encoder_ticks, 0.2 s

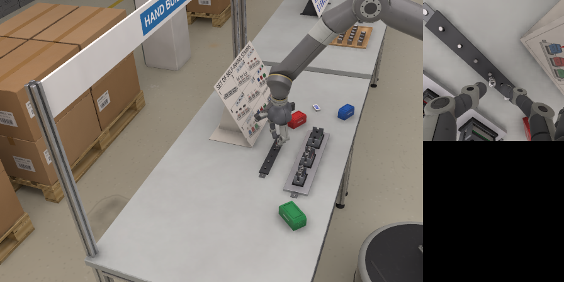R joints 30 60 -1 83 -15 41 48, 595 -338 922, 0 -7 -100, 8 -99 7, 23, tips 0 -24 176, 30 125 157, 0 22 178, -30 125 157. Torso joints 943. Base. Camera 1157 1015 2028, -17 -78 -60, -96 27 -7
2386,2729,2031,2995,1883,2510,2590,23,0,-24,176,30,125,157,0,22,178,-30,125,157,943,0,0,2048

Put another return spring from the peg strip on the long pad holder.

2386,2745,2030,2987,1887,2499,2594,23,0,-24,176,30,124,157,0,21,178,-30,124,157,943,0,0,2048
